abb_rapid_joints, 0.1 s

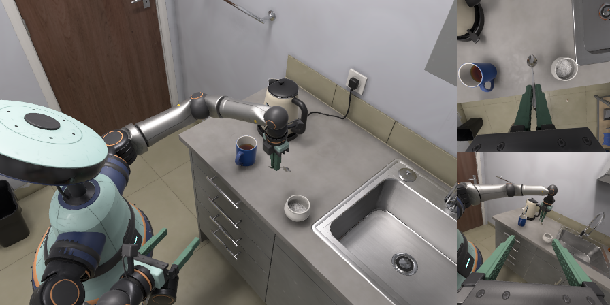R joints 51 32 4 143 -84 89 6, 304 -82 344, 35 89 -31, 93 -30 19, 80. L joints 97 43 -79 73 -96 106 71, 535 313 178, 6 8 -99, 66 -75 -2, 7. Torso joints 373. Camera 478 -547 1167, -8 67 -74, 99 10 -1
T_ROB_R: MoveAbsJ [51.4,31.9,3.5,143.5,-83.8,89.4,6.4], vmax, fine, tool0;
T_ROB_R: g_MoveTo 80.0;
T_ROB_L: MoveAbsJ [97.2,42.8,-78.8,73.5,-95.7,106.1,70.6], vmax, fine, tool0;
T_ROB_L: g_MoveTo 6.9;
Set_torso [373.3];

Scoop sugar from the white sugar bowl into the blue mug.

T_ROB_L: MoveAbsJ [96.9,36.3,-78.6,67.0,-94.3,106.2,63.4], vmax, fine, tool0;
T_ROB_L: g_MoveTo 0.4;
